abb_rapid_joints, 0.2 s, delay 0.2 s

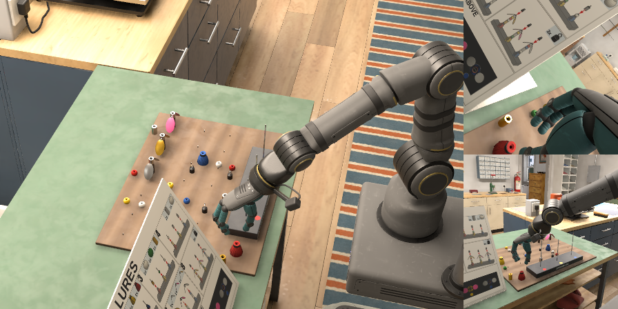R joints -27 -2 8 121 -20 26 31, 415 228 85, 0 1 -100, 94 33 1, 27, tips 13 19 105, 20 58 105, 5 59 105. Torso joints 448. Base. Camera 215 1253 1232, 15 -72 -67, -97 -23 3
MoveAbsJ [-26.6,-1.9,7.9,120.5,-20.2,26.4,30.7], vmax, fine, tool0;
g_MoveTo 26.8;
Set_thumb [12.7,19.2,105.0];
Set_index [19.8,58.4,105.5];
Set_middle [5.2,58.8,105.4];
Set_torso [448.1];
Set_base [0.0,0.0,0.0];

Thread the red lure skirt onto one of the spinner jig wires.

MoveAbsJ [-26.7,-1.2,8.1,120.3,-20.4,26.3,30.4], vmax, fine, tool0;
g_MoveTo 22.4;
Set_thumb [12.8,21.8,104.7];
Set_index [19.8,56.6,105.5];
Set_middle [5.2,56.9,105.4];
Set_base [0.1,0.1,0.0];
